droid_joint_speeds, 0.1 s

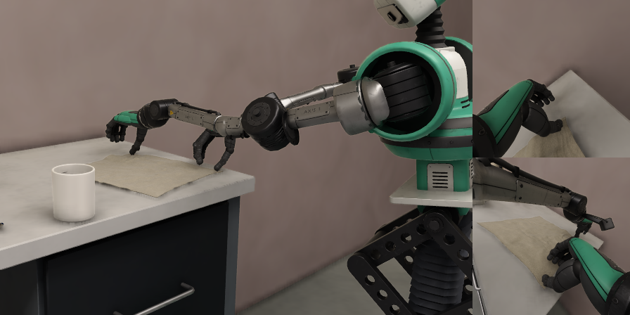R joints 87 25 -94 99 -149 42 -97, 546 116 22, 13 42 -90, 90 33 29, 33, tips 14 23 124, 21 70 125, 4 70 125, -12 70 122, -27 73 109. L joints 74 5 -37 32 35 -28 0, 822 109 29, 44 -11 -89, -87 21 -45, 43, tips 17 -17 124, 21 -75 125, 4 -75 125, -12 -76 122, -27 -78 109. Torso joints 230. Camera -249 1411 420, 47 -85 -24, -87 -49 4

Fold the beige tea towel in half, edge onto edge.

[0.20, 0.01, 0.05, 0.06, 0.31, 0.19, -0.07, 0.46, 0.002, -0.014, 0.003, 0.000, 0.000, 0.000, 0.000, 0.000, 0.000, 0.000, 0.000, 0.000, 0.000, 0.000, 0.000, -0.27, 0.46, 0.06, 1.12, -0.31, -0.73, 0.47, 0.52, 0.000, 0.000, 0.000, 0.000, 0.000, 0.000, 0.000, 0.000, 0.000, 0.000, 0.000, 0.000, 0.000, 0.000, 0.000, 0.001]
